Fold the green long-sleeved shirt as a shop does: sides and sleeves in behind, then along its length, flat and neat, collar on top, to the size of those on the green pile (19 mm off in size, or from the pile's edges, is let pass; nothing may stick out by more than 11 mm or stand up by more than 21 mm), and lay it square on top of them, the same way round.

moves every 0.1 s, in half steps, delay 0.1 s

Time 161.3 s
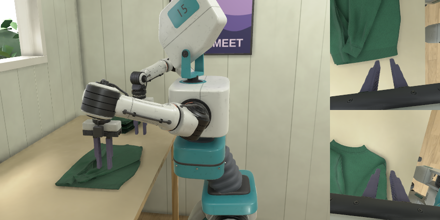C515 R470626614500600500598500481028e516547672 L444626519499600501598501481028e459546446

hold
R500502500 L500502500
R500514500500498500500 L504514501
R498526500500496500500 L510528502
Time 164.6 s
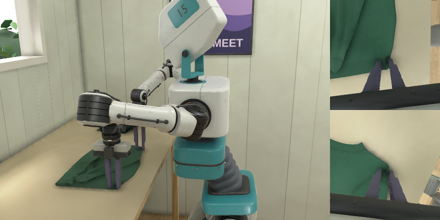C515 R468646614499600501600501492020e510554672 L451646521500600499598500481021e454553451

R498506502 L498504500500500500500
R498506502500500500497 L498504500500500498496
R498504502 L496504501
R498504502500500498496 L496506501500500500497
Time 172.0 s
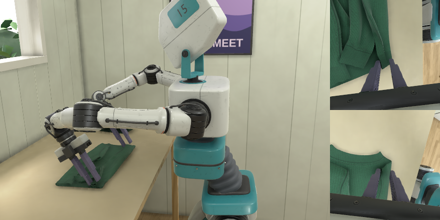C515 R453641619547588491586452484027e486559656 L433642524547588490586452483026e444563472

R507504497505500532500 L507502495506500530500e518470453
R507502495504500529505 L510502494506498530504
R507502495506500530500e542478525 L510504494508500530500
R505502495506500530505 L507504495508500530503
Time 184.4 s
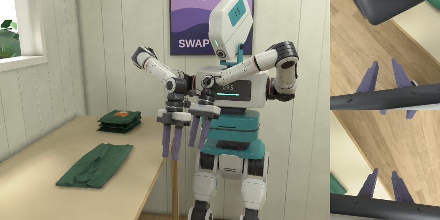C515 R504621526489598481570494429039e477534602 L530621552474591468430505571039e612530550

B503500429
R500500500 L500498502 B504500426
B505500423
L498500500 B504500422
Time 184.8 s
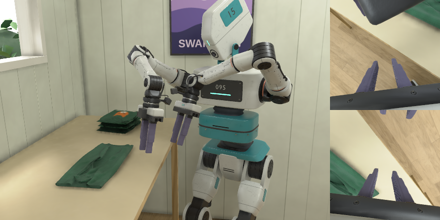C515 R476621548485598485551494414039e470534625 L508621567467591476450505586039e591530544

B504499422
B504499423
R500500502502502500500 B504500426
R500500500 B504500430
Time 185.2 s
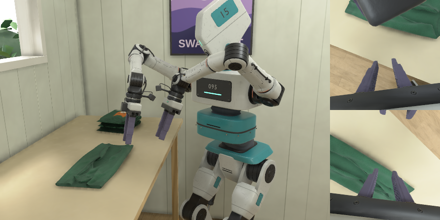C515 R456621575482598489528494404039e469534652 L491621586463591484472505596039e566530544

B504500435
B503500441
B502500448
B502500456
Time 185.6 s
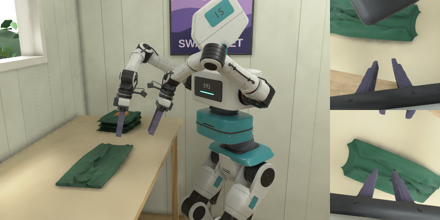C515 R445621600480598493508495400039e473534673 L482621603460591492491505599039e546530549

L500500498 B502500464
R500500498 L500500498 B502500473
B501500483
R501500496 L500500498 B501500492
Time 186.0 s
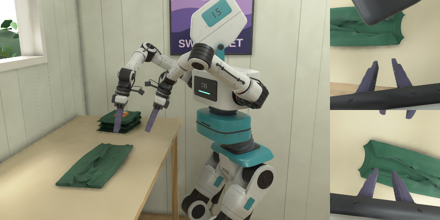C515 R442621613479598495499495400039e477534685 L478621612459591496501505600039e535530553

B507500490
R500500498500498500500 L500500498 B521499475
R498502502 L498502502 B536499459
R495504505 B543498451
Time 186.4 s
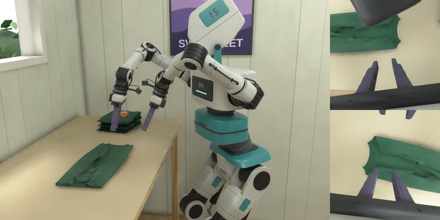C515 R435620619478598497493495400039e476534688 L472620616459591498507505600039e528530553

R498502502500502500500 B540498454
B528499467
B512500485
R503498497
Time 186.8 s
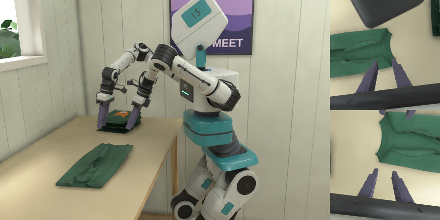C515 R419621632479598499480495402039e468534696 L455621625460591503519505598039e501530555

hold
R500500500 L500500498
hold
hold
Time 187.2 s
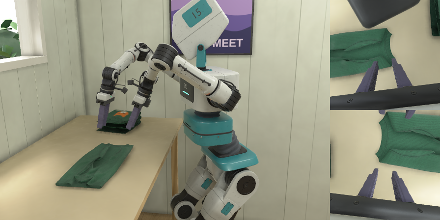C515 R420621631478598499481495402039e468534696 L456621624459591503519505598039e501530555

hold
R500514498 L498512500
R501526496498500498500 L497526497498500498500
R501532496499500496500 L495532495499500496500
R498530498 L495530497
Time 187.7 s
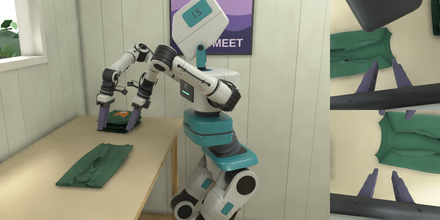C515 R420624631479598499481495402039e467535696 L455623624460592503519505598039e500531556

R501530496500498498500 L495528497500500498500
R501530496499498496500 L497528497499500496500
R499530496 L497530497
R500530498498500498500 L497530497498500498500
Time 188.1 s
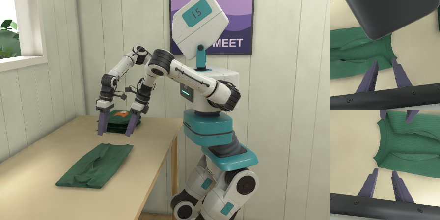C515 R420630630482598498481495402039e465539694 L454630623462593503519505598039e497535556

R501528496498500498500 L495528495
R501528496499500496500 L495528495500500498500e492512507
R501530496e490524498 L497530497501498496500
R500528498500500498500 L497526497
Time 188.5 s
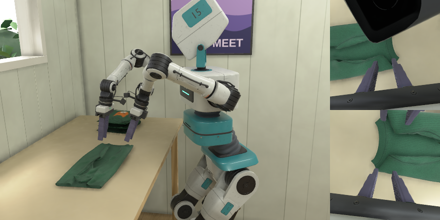C515 R420636629484599498481494402039e463543693 L453636623464593502519506598039e495538557

R500516500 L498516498498500498500
R500504498
L500500500
hold
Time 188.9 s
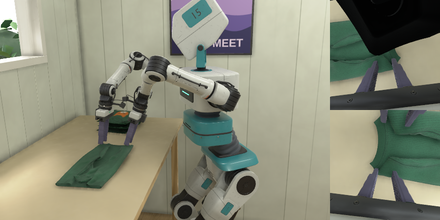C515 R420641629485599498481495402039e462546693 L453640622466594501519505598039e494541558

R500502500 L500502500
R500510500 L498510502
R500516500 L498520502
R500514500 L498524500
R500514500498500500500 L498522500502500502500
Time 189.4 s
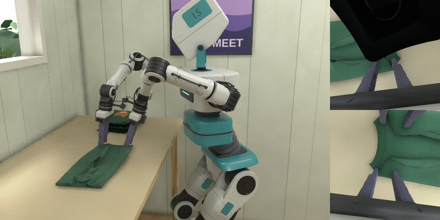C515 R420643629485599498481495402039e461547692 L453643622466594501519505598039e493542558

R500514500 L498516502502500502497
R500512500500498500497 L498510502500500500509
R498510500500500500509 L500510500
R498508500 L502508500
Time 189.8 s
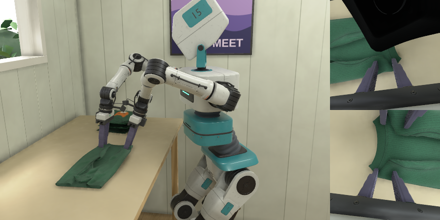C515 R420645629485599497482494402039e461548692 L452645622465594501519505598039e492544559

R500508500 L502506500
hold
hold
R500506500500500498495 L500508500500500498496
L500506498
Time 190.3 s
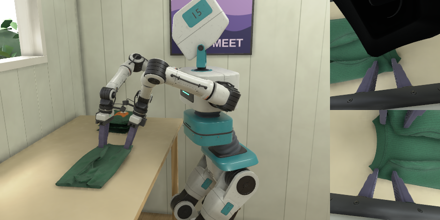C515 R420646629485599497481494402038e461548692 L452645622465594502519505598038e492544559

hold
L500506498500500500500
R500506500
hold
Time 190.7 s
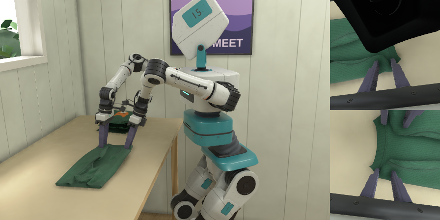C515 R420646629486599497481495402033e460549692 L452645622465594502518505598034e492544559

R500506500500498500496 L500508500500500498496
L500508498
R498508498500500500496 L500506498500500500495
L499506496
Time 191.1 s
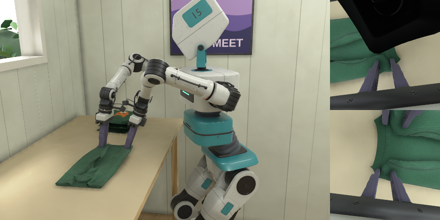C515 R420646629486599497482495402030e460549692 L452645622465594502518505598030e492544559

R501506496500500500495 L499508496500500498496
R499506496 L499508494
R499506496500500500496 L499506494500500498495
R499508494 L499506494
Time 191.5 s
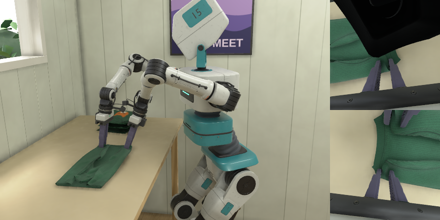C515 R420646628485599497481495402022e460549691 L452645622465594502518505598022e492544558

R499508494500500498495 L499508494500500500495
R499506494 L500508492
R499506496500500500497 L499508494500500498496
R499508496 L498508491
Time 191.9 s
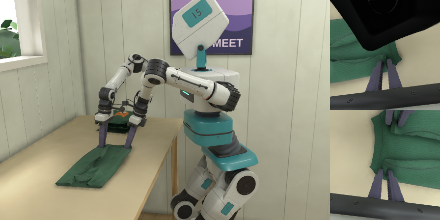C515 R419646627486599497481495402013e460549690 L452645621464593502519505598014e493543557

R499508496500500500494 L500506492500500498495
R499508494500500498495 L498508491500500500495
R501508496500500498500 L497508493
hold
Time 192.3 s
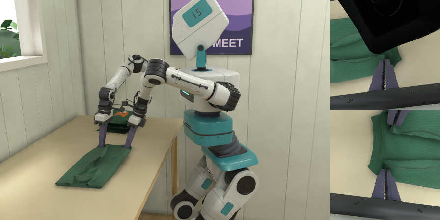C515 R419646626485599497481495402004e460549689 L452645619465593502519505598005e493544556

hold
L499506496498500498490
R500510500
hold
